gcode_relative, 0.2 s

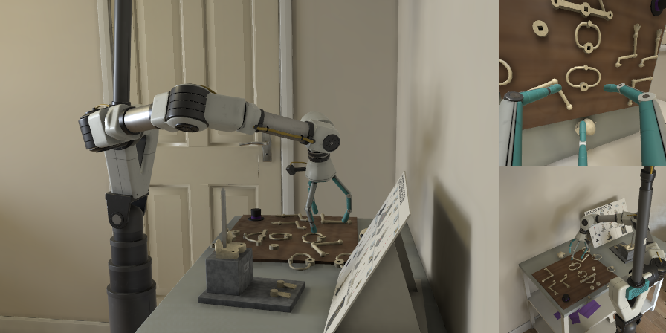R 661 -38 80, 2 34 -94, 39 86 32, 97, tips 0 -56 199, 47 27 200, -47 28 200. Camera 897 -1583 485, -28 95 -16, 96 28 -3

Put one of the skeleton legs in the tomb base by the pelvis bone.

G91 G1 X2.1 Y36.6 Z2.4 A6.9 B4.3 C-5.1 S124.5
M100 (thumb) 0.0 -8.7 0.1
M100 (index) 7.6 4.2 0.1
M100 (middle) -7.6 4.2 0.1
